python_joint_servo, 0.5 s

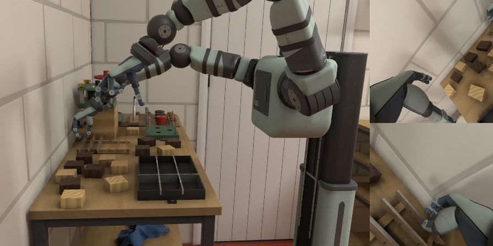R joints 107 23 34 54 25 -13 -40, 706 -291 51, 1 -1 -100, 100 0 1, 13, tips 13 27 104, 20 52 105, 5 52 105, -8 33 56. L joints 153 21 39 105 45 -13 -12, 540 155 254, 0 0 -100, -100 0 0, 81, tips 13 11 103, 20 -89 104, 6 -89 105, -8 -34 56. Torso joints 716. Base. Camera 489 1058 404, -12 -97 -22, -99 11 3
right.servo_j([1.862, 0.406, 0.597, 0.946, 0.436, -0.229, -0.697])
right.gripper.move(0.013)
right.move_thumb(0.013, 0.027, 0.104)
right.move_index(0.020, 0.052, 0.105)
right.move_middle(0.005, 0.052, 0.105)
right.move_ring(-0.008, 0.033, 0.056)
left.servo_j([2.664, 0.373, 0.672, 1.834, 0.782, -0.231, -0.208])
left.gripper.move(0.081)
left.move_thumb(0.013, 0.011, 0.103)
left.move_index(0.020, -0.089, 0.104)
left.move_middle(0.006, -0.089, 0.105)
left.move_ring(-0.008, -0.034, 0.056)
torso.move(0.716)
base.move(0.000, 0.000, 0.000)

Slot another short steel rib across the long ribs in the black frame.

right.servo_j([1.810, 0.395, 0.592, 0.903, 0.407, -0.238, -0.700])
right.move_middle(0.005, 0.051, 0.105)
right.move_ring(-0.008, 0.033, 0.055)
left.move_thumb(0.013, 0.010, 0.103)
left.move_index(0.019, -0.089, 0.104)
left.move_ring(-0.008, -0.033, 0.056)
